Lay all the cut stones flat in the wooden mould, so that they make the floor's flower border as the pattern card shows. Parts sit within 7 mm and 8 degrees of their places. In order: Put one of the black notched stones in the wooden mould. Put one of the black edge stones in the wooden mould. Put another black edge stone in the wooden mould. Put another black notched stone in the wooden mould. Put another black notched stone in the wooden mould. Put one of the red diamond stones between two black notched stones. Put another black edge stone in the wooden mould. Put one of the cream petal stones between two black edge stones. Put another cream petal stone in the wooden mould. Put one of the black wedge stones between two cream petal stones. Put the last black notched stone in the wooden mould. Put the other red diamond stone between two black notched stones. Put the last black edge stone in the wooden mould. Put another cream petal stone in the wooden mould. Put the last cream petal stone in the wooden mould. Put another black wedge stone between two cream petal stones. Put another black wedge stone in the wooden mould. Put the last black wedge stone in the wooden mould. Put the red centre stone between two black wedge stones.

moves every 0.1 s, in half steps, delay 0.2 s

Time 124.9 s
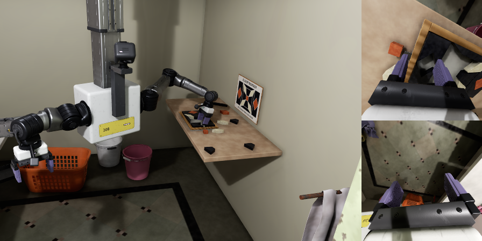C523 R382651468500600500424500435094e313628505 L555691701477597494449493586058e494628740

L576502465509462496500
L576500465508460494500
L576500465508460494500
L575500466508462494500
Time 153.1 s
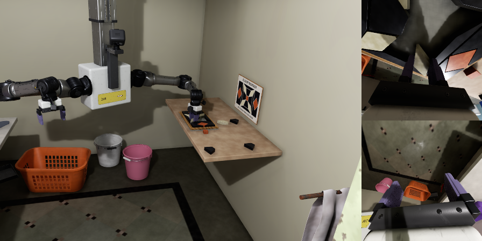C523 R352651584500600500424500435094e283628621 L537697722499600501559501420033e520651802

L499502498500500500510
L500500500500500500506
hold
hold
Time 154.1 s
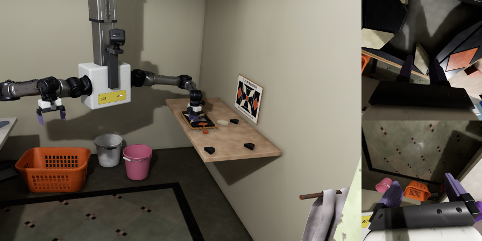C523 R352651584500600500424500435094e283628621 L537697722500600500559501420039e521651802

L560466509498516501500
L584478512500522500500
L596488515500526500500
L596496515500526500500
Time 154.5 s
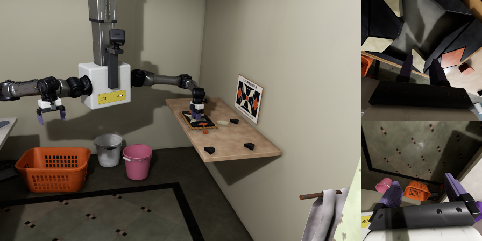C523 R352651584500600500424500435094e283628621 L545692723499600500553500415040e521650801

L597500517499526498500
L596500515499526498500
L596502515499526498500
L595506514499526498500
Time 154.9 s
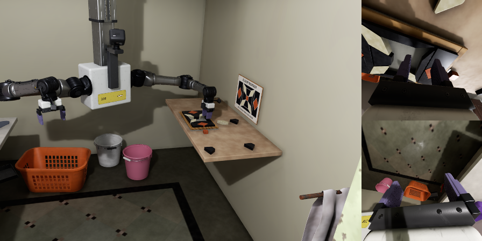C523 R352651584500600500424500435094e283628621 L565691726499600500536500407046e523651795

L591512513501524497500
L579516512501522497500
L556520509501516497500
L535518507499510498500
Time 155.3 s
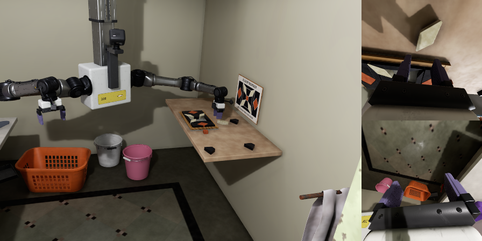C523 R352651584500600500424500435094e283628621 L586693730499600500517500401046e526652785

L517514504
L509508501
hold
L502500499502500499500
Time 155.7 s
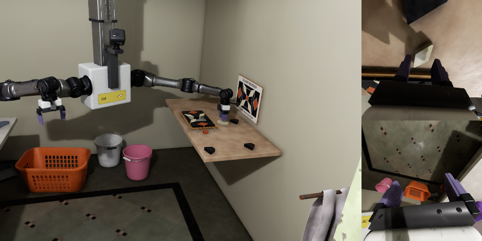C523 R352651584500600500424500435094e283628621 L590696730499600499513499401046e526653781

L501500502
hold
hold
hold
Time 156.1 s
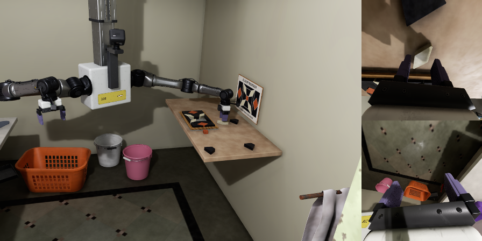C523 R352651584500600500424500435094e283628621 L591696730500600500513500401046e526653780

L500508500
L501516502500502500500
L499522503e498500505
L498520501
L500514500
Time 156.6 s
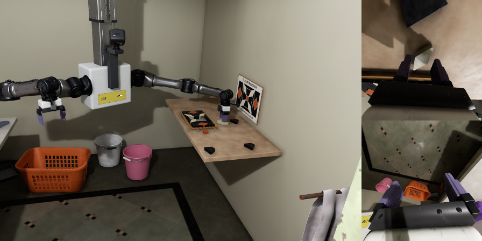C523 R352651584500600500424500435094e283628621 L591698731500600500512500401046e526653781

L502508499500500500479
hold
hold
L500498500
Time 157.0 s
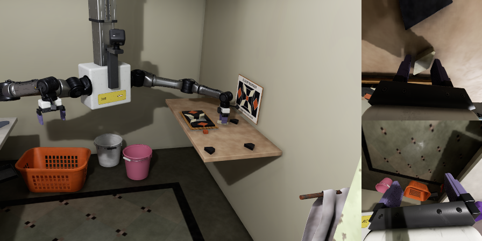C523 R352651584500600500424500435094e283628621 L591701731500600500512500401046e526653780

hold
hold
L500484500
L498468501
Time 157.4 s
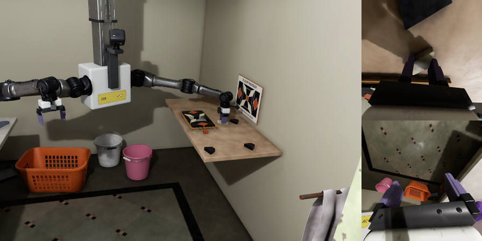C523 R352651584500600500424500435094e283628621 L591701731500600500512500401033e526653780

L488454498500502500500
L472450497500506500500
L446456495500514500500
L424470496498518501500
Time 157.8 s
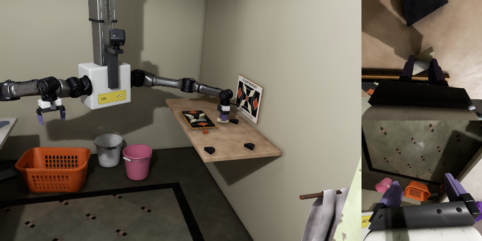C523 R352651584500600500424500435094e283628621 L589694730500600500511500401033e526651783

L413488494498520501500
L412498492501520502500
L418508492501520502500
L427510492499516503500
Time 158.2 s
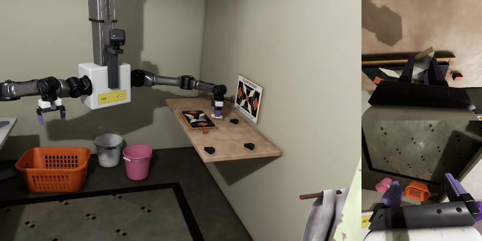C523 R352651584500600500424500435094e283628621 L574689729501600500498500400033e523649795

L447514494499512503500
L466514497501508502500
L484510498
L496504500500502500500
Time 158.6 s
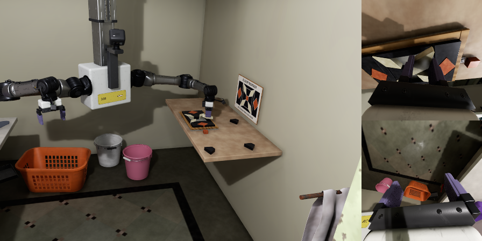C523 R352651584500600500424500435094e283628621 L561691728500600500488500401033e522650800

L500500500
hold
hold
hold
hold
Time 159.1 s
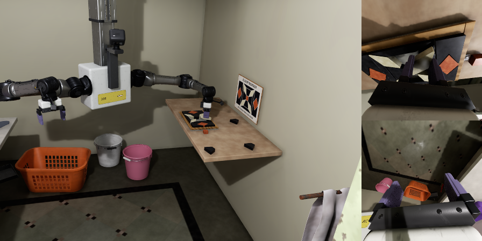C523 R352651584500600500424500435094e283628621 L559692728500600500486500401033e521650800

L500502500
L501506502
L499510503
L501512502
L500512500
L500512500
